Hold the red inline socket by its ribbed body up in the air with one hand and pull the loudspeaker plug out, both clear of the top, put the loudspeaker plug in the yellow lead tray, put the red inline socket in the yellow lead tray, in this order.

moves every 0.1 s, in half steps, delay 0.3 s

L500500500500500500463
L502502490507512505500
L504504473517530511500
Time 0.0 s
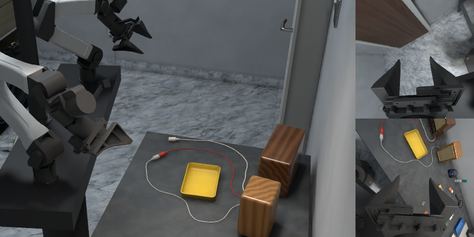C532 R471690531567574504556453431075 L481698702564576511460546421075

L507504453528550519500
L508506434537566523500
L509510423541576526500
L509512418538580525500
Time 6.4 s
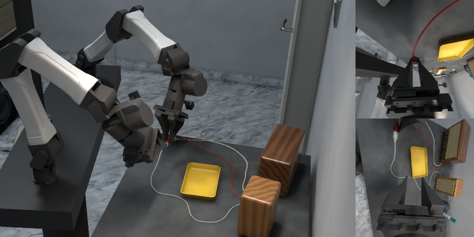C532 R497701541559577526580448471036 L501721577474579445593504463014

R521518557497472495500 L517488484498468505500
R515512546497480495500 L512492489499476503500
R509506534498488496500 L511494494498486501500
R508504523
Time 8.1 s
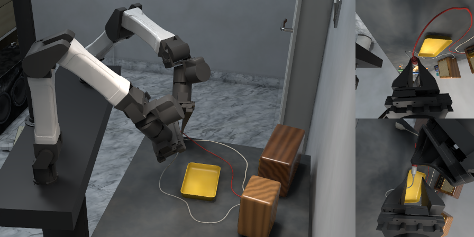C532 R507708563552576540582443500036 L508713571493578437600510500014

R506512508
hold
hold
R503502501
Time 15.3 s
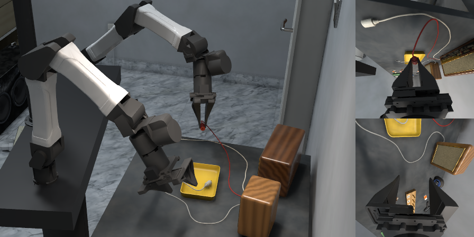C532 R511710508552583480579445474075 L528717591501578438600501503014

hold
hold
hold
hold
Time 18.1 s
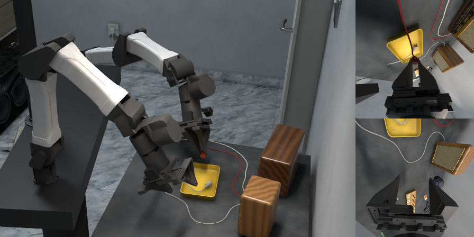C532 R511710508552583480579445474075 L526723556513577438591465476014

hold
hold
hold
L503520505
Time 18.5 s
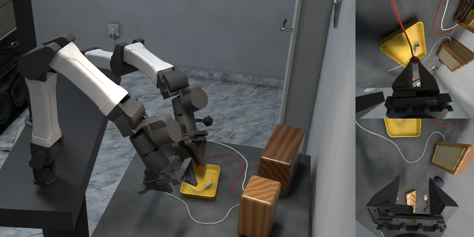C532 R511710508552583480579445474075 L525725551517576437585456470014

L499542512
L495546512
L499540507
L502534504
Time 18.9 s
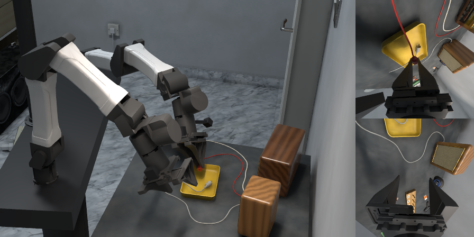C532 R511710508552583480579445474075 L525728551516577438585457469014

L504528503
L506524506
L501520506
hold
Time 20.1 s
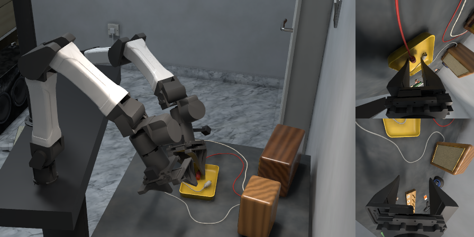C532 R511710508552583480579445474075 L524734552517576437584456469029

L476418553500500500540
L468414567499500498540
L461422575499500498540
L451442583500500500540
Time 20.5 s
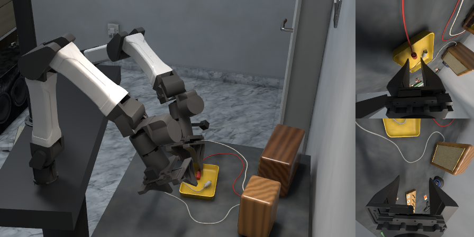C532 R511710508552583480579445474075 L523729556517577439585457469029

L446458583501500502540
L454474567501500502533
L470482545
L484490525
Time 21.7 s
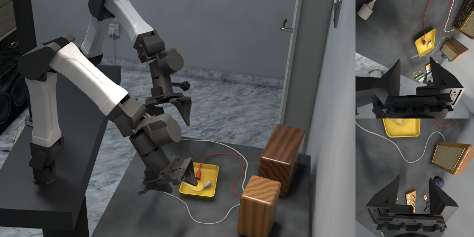C532 R511710508552583480579445474075 L509711581517578439585457469075

hold
hold
hold
hold
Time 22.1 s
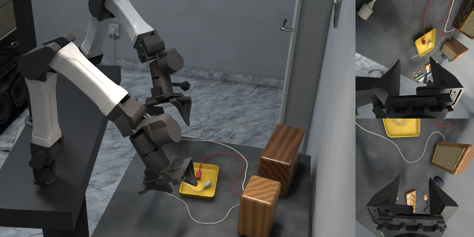C532 R511710508552583480579445474075 L509711581517578439585457469075

hold
hold
hold
hold
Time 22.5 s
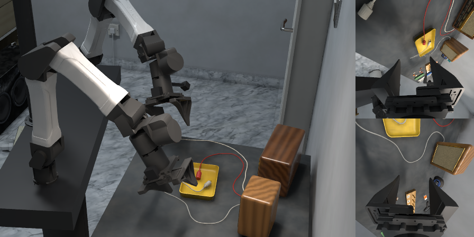C532 R511710508552583480579445474075 L509711581517578439585457469075

hold
hold
hold
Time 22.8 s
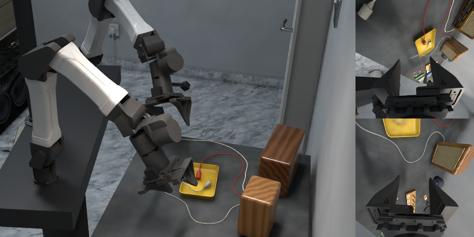C532 R511710508552583480579445474075 L509711581517578439585457469075

hold
hold
hold
hold
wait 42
done
